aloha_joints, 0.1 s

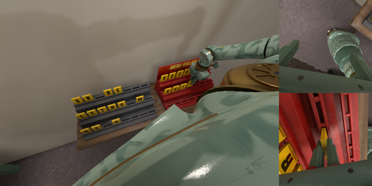R joints 76 102 -110 98 -109 62 -91, 229 -598 931, 0 0 -100, -94 33 0, 8. L joints 113 79 -119 135 115 -97 84, 312 328 1070, 0 0 -100, 0 -100 0, 110. Torso joints 431. Base. Head -38 56. Camera 93 -44 1457, 44 -34 -83, -61 -79 0
[1.977, 1.386, -2.081, 2.353, 2.005, -1.685, 1.470, 1.00, 1.334, 1.775, -1.926, 1.708, -1.895, 1.086, -1.591, 0.07, 0.431, 0.000, 0.000, 0.000, -0.662, 0.976]

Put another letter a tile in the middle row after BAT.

[1.977, 1.386, -2.081, 2.353, 2.005, -1.685, 1.470, 1.00, 1.329, 1.764, -1.941, 1.699, -1.886, 1.061, -1.581, 0.00, 0.431, 0.000, 0.000, 0.000, -0.661, 0.976]
